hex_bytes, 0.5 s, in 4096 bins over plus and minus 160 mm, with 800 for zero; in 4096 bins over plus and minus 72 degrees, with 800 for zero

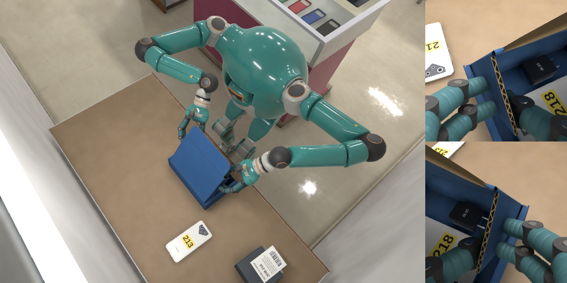R -33 1002 519, -30 67 -68, -91 0 41, 2, tips 0 -9 145, 12 13 148, -12 6 146. L 100 1003 350, -72 67 -16, -21 1 98, 2, tips 0 9 145, 12 -15 148, -12 -6 146. Base. Camera 1134, 5 89 46, 100 -6 0

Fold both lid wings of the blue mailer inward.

69581E83D8247E77D9FFF80080080080080080080080080069F7E38477E37E981FFFF8008008008008117FB800800800800800800
